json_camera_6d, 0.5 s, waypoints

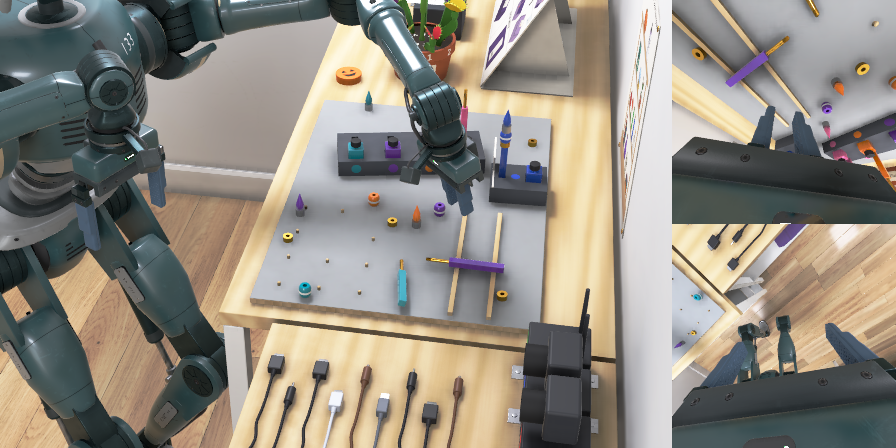R -281 -8 1497, 1 81 59, -60 48 -64, 110. L 203 -36 1838, 25 68 69, -52 -51 69, 26. Base. Camera 1967, -1 -81 -59
{"right": {"position": [-0.281, -0.008, 1.497], "rotation": [0.796, 0.353, -0.491, -0.605, 0.475, -0.639], "gripper": 0.110}, "left": {"position": [0.203, -0.036, 1.838], "rotation": [-0.821, 0.525, -0.224, -0.515, -0.512, 0.687], "gripper": 0.026}, "base": [0.000, 0.000, 0.000]}

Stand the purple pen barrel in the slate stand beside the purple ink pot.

{"right": {"position": [-0.281, -0.008, 1.497], "rotation": [0.796, 0.353, -0.491, -0.605, 0.475, -0.639], "gripper": 0.110}, "left": {"position": [0.217, 0.017, 1.815], "rotation": [-0.856, 0.413, 0.310, 0.004, -0.594, 0.804], "gripper": 0.026}, "base": [0.000, 0.000, 0.000]}
